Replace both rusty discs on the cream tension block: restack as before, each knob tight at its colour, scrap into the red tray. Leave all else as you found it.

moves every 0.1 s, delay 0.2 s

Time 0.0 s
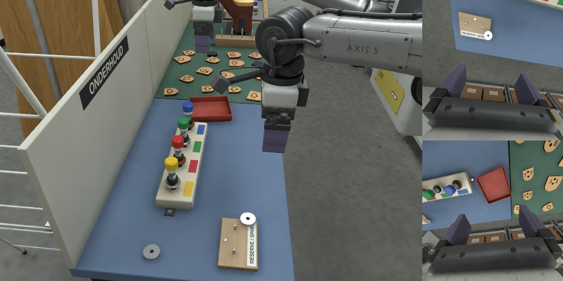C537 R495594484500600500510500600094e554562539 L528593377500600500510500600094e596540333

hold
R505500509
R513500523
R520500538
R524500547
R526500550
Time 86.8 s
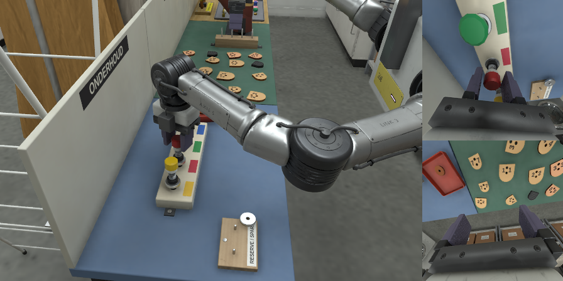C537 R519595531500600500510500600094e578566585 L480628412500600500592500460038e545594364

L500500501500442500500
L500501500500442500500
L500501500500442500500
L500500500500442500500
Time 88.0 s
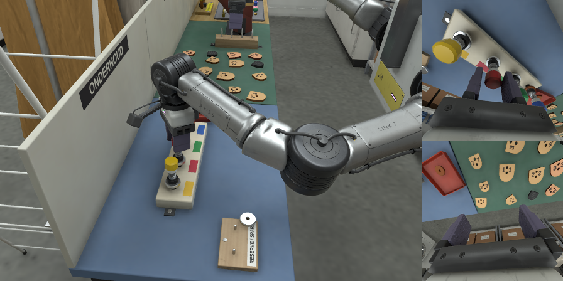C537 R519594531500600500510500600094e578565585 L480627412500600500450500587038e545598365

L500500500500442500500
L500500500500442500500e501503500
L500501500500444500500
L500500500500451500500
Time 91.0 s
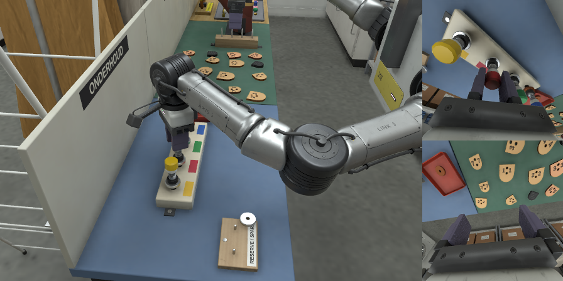C537 R519594531500600500510500600094e578565585 L480627412500600500467500594028e544598365

L502500500500558500500
L502500500500558500500
L502500499500558500500e500494498
L502500499500559500500
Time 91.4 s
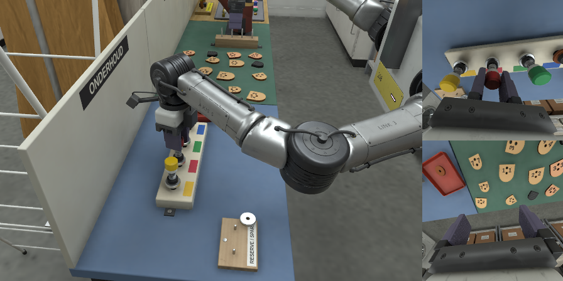C537 R519594531500600500510500600094e578566585 L480628412500600500548500588028e545597365

L502500499500559500500
L502499499500558500500
L501499499500558500500
L501499499500558500500e500495499
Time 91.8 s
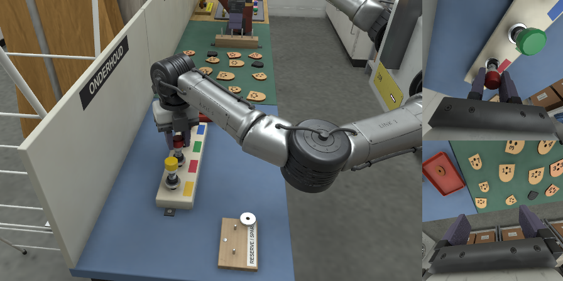C537 R519594531500600500510500600094e578566585 L480628412500600500597500523028e545596364

L501499499500558500500
L501499499500558500500
L501499499500559500500
L501499499500559500500
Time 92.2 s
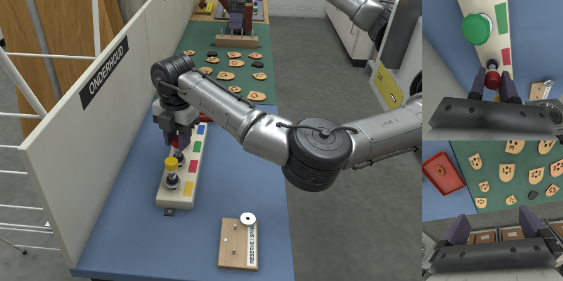C537 R519594531500600500510500600094e578566585 L480628412500600500583500444028e545595364

L501499499500558500500e499495500
L501499500500558500500
L501499500500556500500
L500499500500537500500
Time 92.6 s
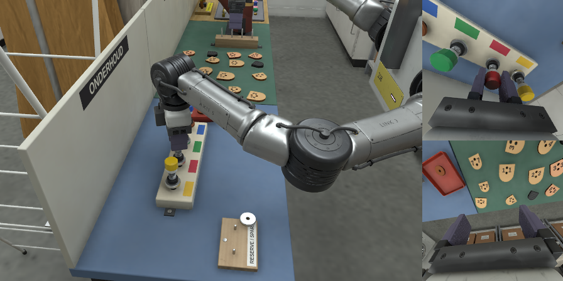C537 R519594531500600500510500600094e578565585 L480628412500600500513500401028e545594364

L501499500500516500500
hold
hold
L501499500500500500511
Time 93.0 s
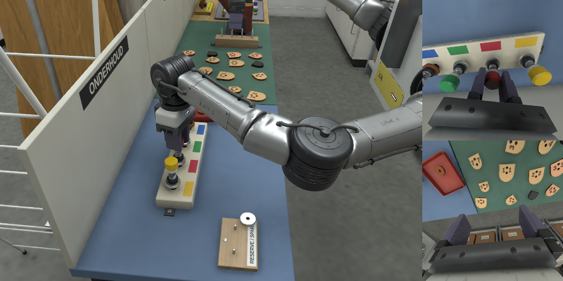C537 R519594531500600500510500600094e578565585 L480628412500600500460500408028e545594364

hold
hold
hold
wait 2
L499500500500497500500
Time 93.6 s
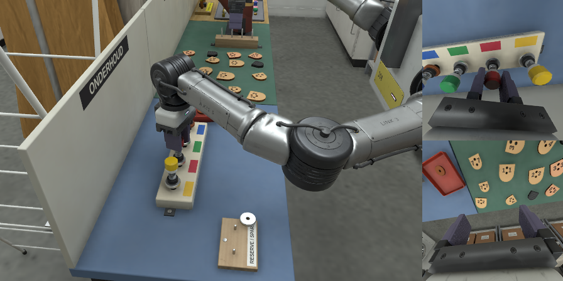C537 R519594531500600500510500600094e578565585 L480628412500600500460500408034e545594364

L499500500500479500500
L500500500500457500500
L500500500500445500500e500500500
L500500500500443500500
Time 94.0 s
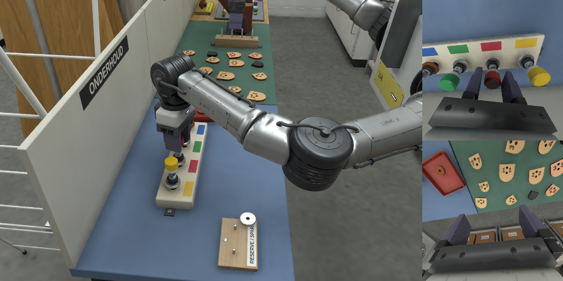C537 R519594531500600500510500600094e578565585 L480627412500600500471500404039e545594364

L500500500500442500500
L500501500500442499500e499501501
L500500500500442499500
L500500500500442500500
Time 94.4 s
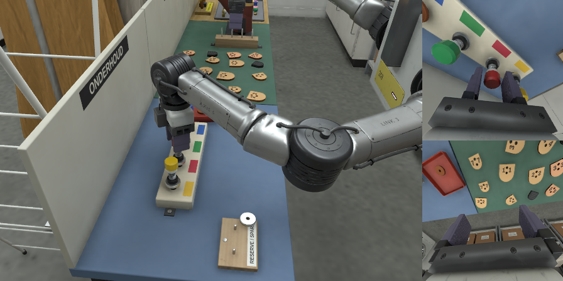C537 R519594531500600500510500600094e578565585 L480627412500600500549500413039e545595364

L500499500499442500500
L500500500499443500500e501501500
L500500500500442500500
L500501500500442500500
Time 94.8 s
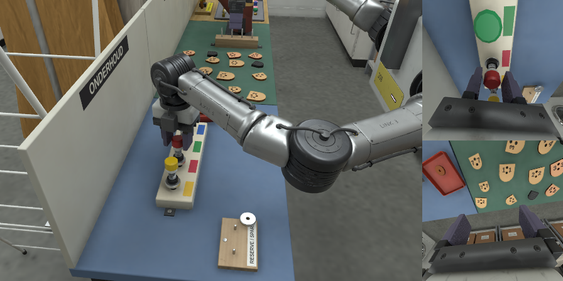C537 R519594531500600500510500600094e578566585 L480627412500600500598500478039e545595364

L500502500500442500500e500503500
L500500500500442500500
L500499499500442500500
L500498500500442500500e500499500
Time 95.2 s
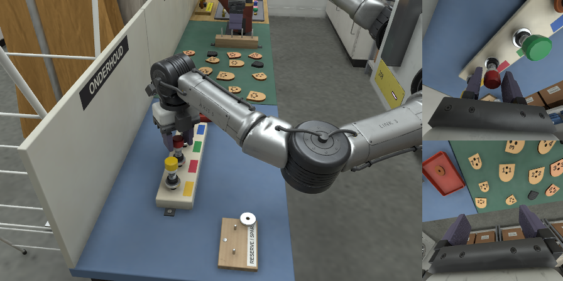C537 R519594531500600500510500600094e578565585 L480628412500600500582500558039e545596364

L500500500500442500500
L500500500500442500500
L500501500500443500500
L500500500500442500500
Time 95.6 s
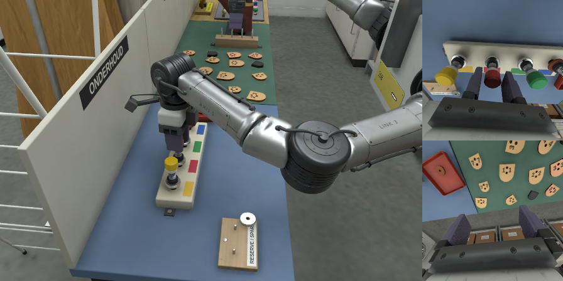C537 R519594531500600500510500600094e578565585 L480627412500600500512500599039e545597364

L500500500500442500500e500501500
L500500500500442500500
L500500500500442500500
L500500500500442500500
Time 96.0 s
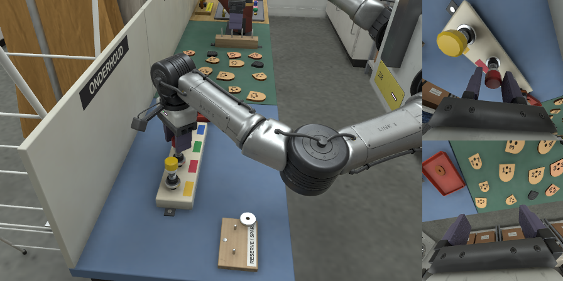C537 R519594531500600500510500600094e578565585 L480627412500600500435500576039e545598365

L500500500500442500500e500501500
L500500501500443500500
L500500500500450500500
L500500500500458500500
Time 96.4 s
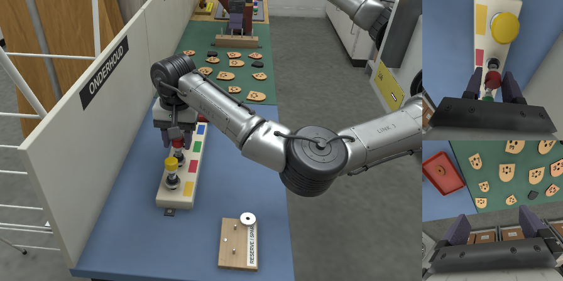C537 R519594531500600500510500600094e578565585 L480628412500600500400500502039e544600365

L500500500500462500500e500510503
L500500500500474500500
hold
hold
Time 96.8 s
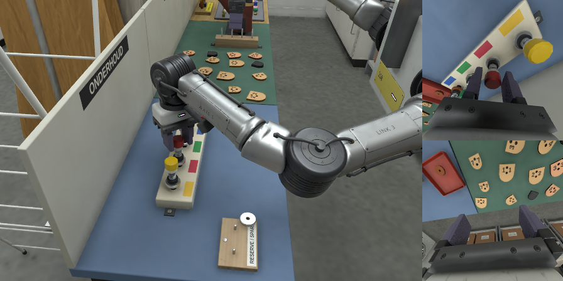C537 R519594531500600500510500600094e578565585 L480627412500600500419500441039e544602366

hold
L500500500500500500461
hold
hold
hold
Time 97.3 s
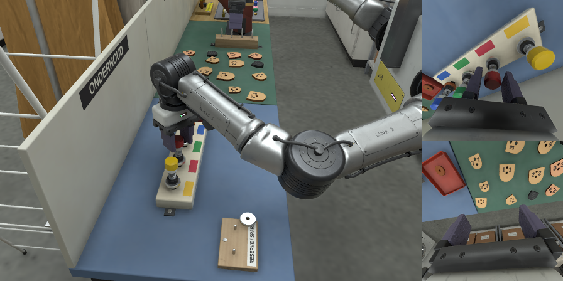C537 R519594531500600500510500600094e578565585 L480628412500600500425500434039e544603366

hold
hold
L501500500500509500500
L501499500500530500500
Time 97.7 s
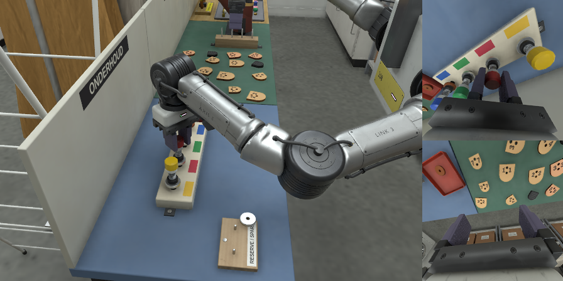C537 R519594531500600500510500600094e578565585 L480628412500600500425500433028e544603366

L501499501500549500500
L501499501500557500500e500489497
L501499501500559500500
L501499501500559500500e501491497
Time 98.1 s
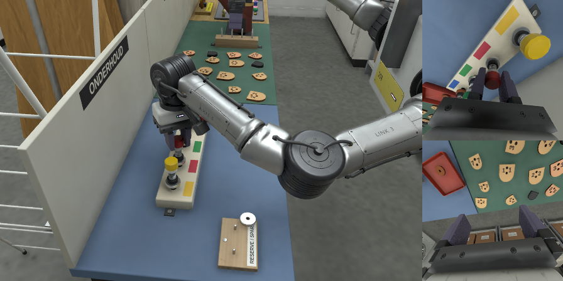C537 R519594531500600500510500600094e578565585 L480628412500600500406500465028e544602366

L501499501500559500500
L501499501500558500500
L502499501500559500500
L502499501500559500500e501496498
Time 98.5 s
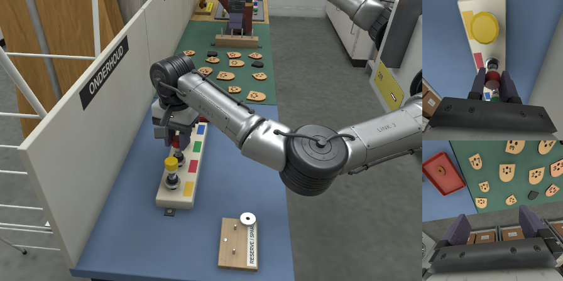C537 R519594531500600500510500600094e578565585 L480628412500600500411500546028e544599365

L502499500500559500500
L502499500500558500500
L502499500500558500500
L502499500500559500500e500494498
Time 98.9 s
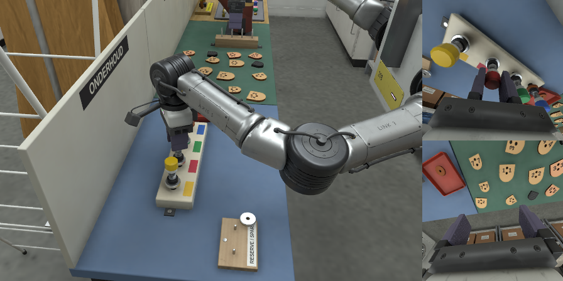C537 R519594531500600500510500600094e578565585 L480628412500600500475500597028e544598365

L502499500500559500500
L502499500500558500500
L502499499500558500500
L502499499500559500500
